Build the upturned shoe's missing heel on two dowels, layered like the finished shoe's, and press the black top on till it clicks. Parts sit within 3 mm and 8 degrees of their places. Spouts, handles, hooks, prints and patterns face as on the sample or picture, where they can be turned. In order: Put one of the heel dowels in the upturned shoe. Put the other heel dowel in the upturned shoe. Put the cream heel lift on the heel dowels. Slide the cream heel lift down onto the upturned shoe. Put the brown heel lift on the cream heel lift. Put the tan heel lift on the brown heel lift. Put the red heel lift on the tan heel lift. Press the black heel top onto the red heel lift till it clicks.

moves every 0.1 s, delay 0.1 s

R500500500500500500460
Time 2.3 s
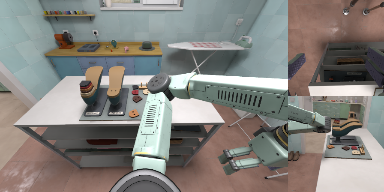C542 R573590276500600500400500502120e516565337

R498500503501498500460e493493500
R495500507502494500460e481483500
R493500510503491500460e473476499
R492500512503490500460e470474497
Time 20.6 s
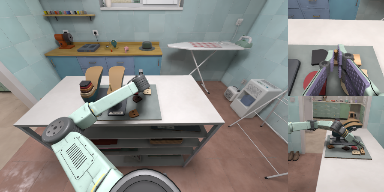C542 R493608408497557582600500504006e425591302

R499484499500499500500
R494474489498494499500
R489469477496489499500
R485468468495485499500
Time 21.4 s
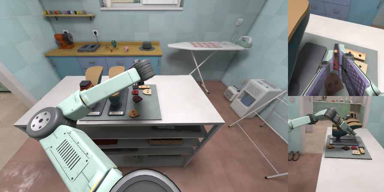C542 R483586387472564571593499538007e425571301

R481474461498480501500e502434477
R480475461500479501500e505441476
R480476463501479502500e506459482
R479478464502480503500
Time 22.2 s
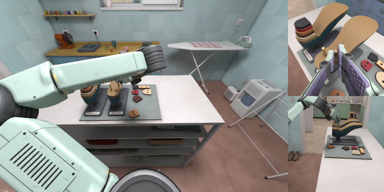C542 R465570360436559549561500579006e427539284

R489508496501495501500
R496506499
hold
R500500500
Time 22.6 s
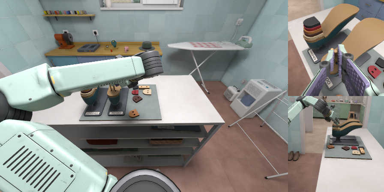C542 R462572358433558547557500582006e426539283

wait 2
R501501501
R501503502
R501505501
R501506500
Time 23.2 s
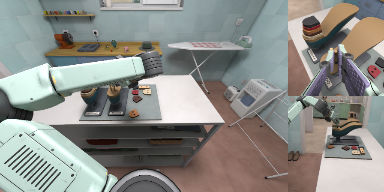C542 R463573359433558547557500582006e426539283

R500506500
R500508500
R499508501
R500507501
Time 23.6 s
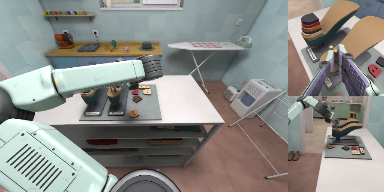C542 R463576359433557547557500582006e426540284

R500507500
R499508501
R499507501499500499500
R499508501498500499500
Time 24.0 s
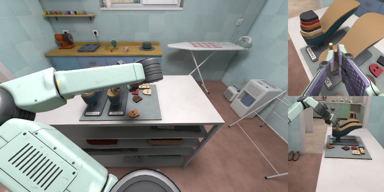C542 R463578359433558547557500582006e426541284

hold
hold
hold
hold
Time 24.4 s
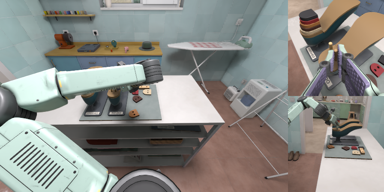C542 R463579359433558546557501582006e426541285

R499500501500500499500
R499498500501500500514
R499497500
hold
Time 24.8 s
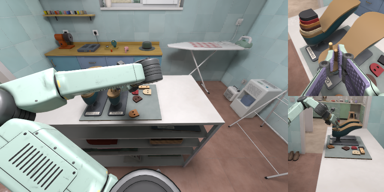C542 R463578359433558547557500582012e426541284

hold
hold
hold
R501499500500500500540
R504496498500500500540
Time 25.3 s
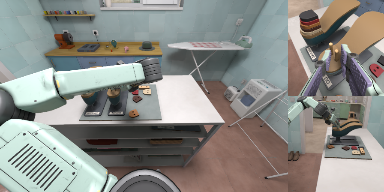C542 R463578359433558547557500582020e426541284

R508492496500500500540
R515491496497502500540
R519494500493504498538
R519503509488506497500
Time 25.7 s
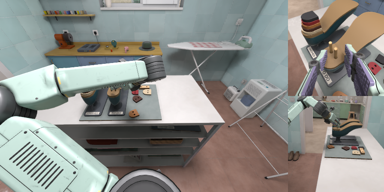C542 R467575358434559546559502581047e428539287

R517511516486507496500
R517516519485509496500
R517517519485510495500
R516517519486510495500
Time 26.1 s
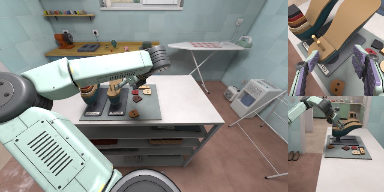C542 R475580364443572539568515572072e432541296

R516517520486511494500
R515517519487511494500
R516517519487512494500
R516516519488512494500
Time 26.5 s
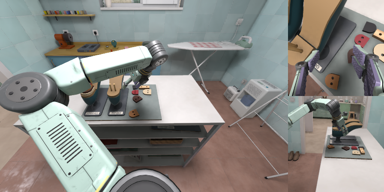C542 R482587372455584531580522556072e435547304

R516516519488512493500
R515516519488512493500
R516517519489513493500
R517517520490513492500
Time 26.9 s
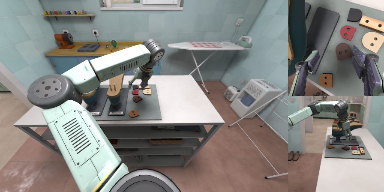C542 R488594381469593521590522536072e439553312

R516517519490513492500e512506514
R516516519490513492500e513505513
R516515519491513492500
R516516519492513491500
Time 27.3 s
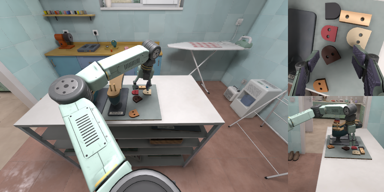C542 R496601389483598511598515515072e445557319

R514515518493512491500
R512513515494510492500
R510510511496508494500
R507507508497506496500
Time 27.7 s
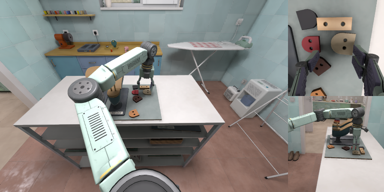C542 R501607396496600502600504498072e450563324

R505505506498504497500
hold
hold
R500499500
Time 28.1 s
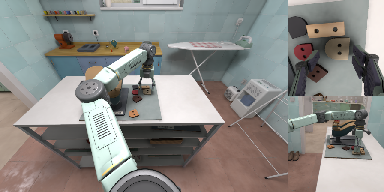C542 R503609398500600500600500493072e452565326

R500499500500501500500
hold
R500500500500500500500
R500501500
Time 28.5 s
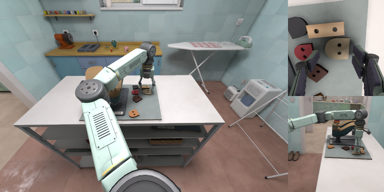C542 R503608398500600500600500492072e452565326

R501504500
R501508500
R501514500500499500500
R501516501
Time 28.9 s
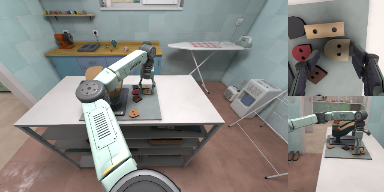C542 R503612398500600500600500493072e452566326

R501513501
R500509500
hold
hold
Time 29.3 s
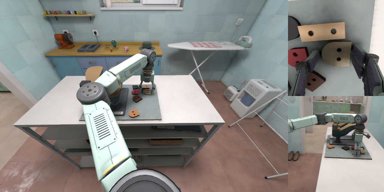C542 R503616398500600500600500493072e451568326

hold
R500500500500500500479
hold
hold
hold
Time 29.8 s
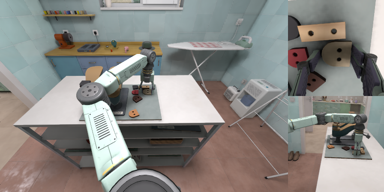C542 R503616398500600500600500493061e451568326

hold
hold
hold
hold
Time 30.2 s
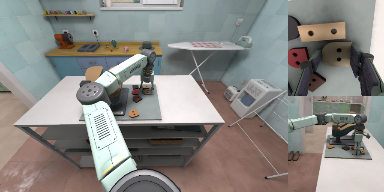C542 R503616398500600500600500493060e451568326

hold
hold
R500493500
R498486499500498500500
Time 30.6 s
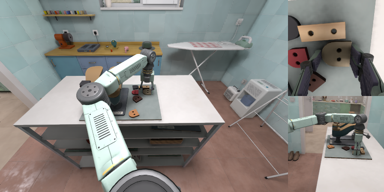C542 R503615398500600500600500493060e451568326

R494478494500493500500
R489474489500487500500
R485473487500483500500
R484475486500481500500
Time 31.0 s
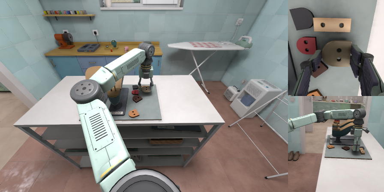C542 R499605395500600500600500510060e448562322

R484477485500481500500
R483477485499481500500
R483477485499481500500
R484478486500481500500
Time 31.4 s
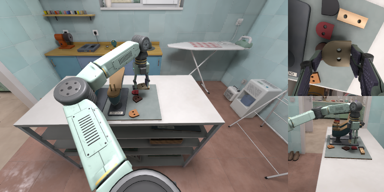C542 R492595388500600500593500538060e442557316

R484478486500481500500
R484477485499481500500
R484478485499481500500
R484479485500481500500
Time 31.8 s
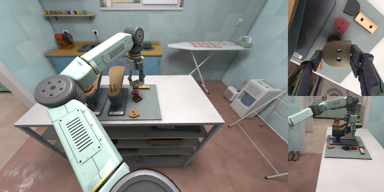C542 R485585382500600500578500563060e438551309

R483479485500482500500
R483480485500482500500
R483481485499481500500e492491485
R482481485499481500500
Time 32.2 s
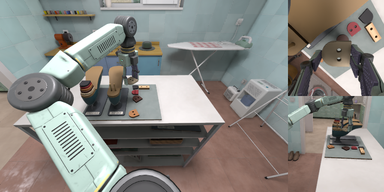C542 R478577375500600500558500582060e434546302

R482482485500481500500
R481484484500481500500
R481487483500481500500
R480489483499481500500
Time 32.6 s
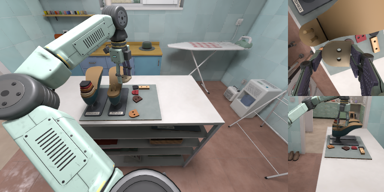C542 R470570368500600501532499595060e430541293

R479493482499481500500
R478498482500482500500
R480501484500485500500
R484502487499488500500
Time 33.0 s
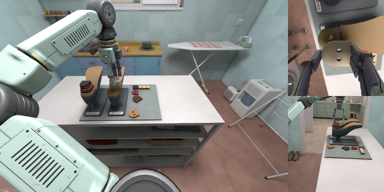C542 R461568361500600501507499600060e426539283

R489503491499491500500
R494504495500495500500
R497503498
hold
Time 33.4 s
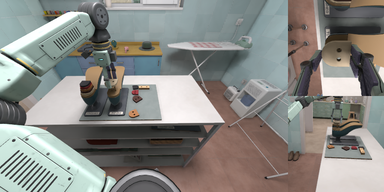C542 R458570358500600500498500600060e425540280

hold
R500500500
R500501500
R500504500
R500508501
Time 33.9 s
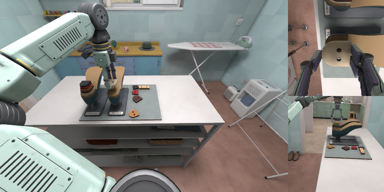C542 R458571358500600500498500600060e424540280

R500514501
R500519500
R500523500
R499524501
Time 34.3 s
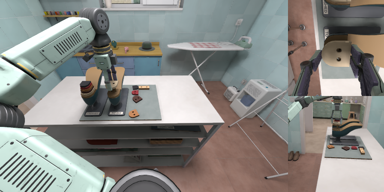C542 R458573359500600503498497600060e423542279

R499521501
hold
hold
hold
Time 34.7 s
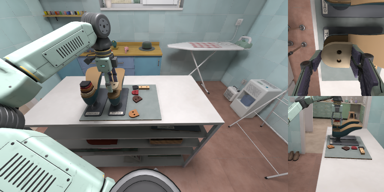C542 R458576359500600502498498600060e423542279

R498509500497500498500
R498507499497500496500
R498504499497500495500
R498502499497500494500
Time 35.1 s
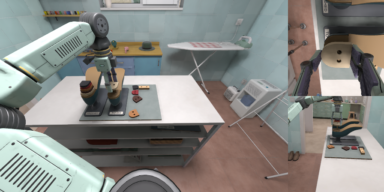C542 R458575359504600500498500600059e422543279

R498500500498500494500
R498499500498500495500
hold
R499500500
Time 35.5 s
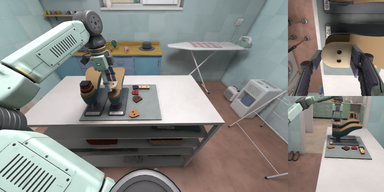C542 R457574358511599498498502600059e422544280

R500501501
R501502501
R502502500
R502502499
